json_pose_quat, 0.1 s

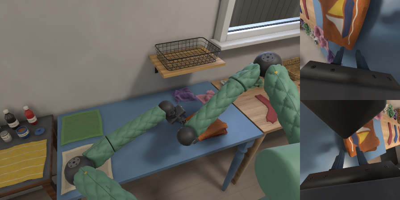R 600 -106 864, 43 -59 -69, -2 -77 64, 36. L 737 -106 864, 17 -63 -76, 1 77 -64, 36. Base. Camera 24 387 1714, 72 -29 -64, -38 -93 -1
{"right": {"position": [0.600, -0.106, 0.864], "rotation": [0.334, 0.916, 0.065, 0.212], "gripper": 0.036}, "left": {"position": [0.737, -0.106, 0.864], "rotation": [0.080, -0.023, 0.937, -0.340], "gripper": 0.036}, "base": [0.000, 0.000, 0.000]}

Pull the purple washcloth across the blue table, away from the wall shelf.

{"right": {"position": [0.600, -0.097, 0.876], "rotation": [0.307, 0.926, 0.058, 0.210]}, "left": {"position": [0.737, -0.096, 0.876], "rotation": [0.081, -0.019, 0.945, -0.315]}}
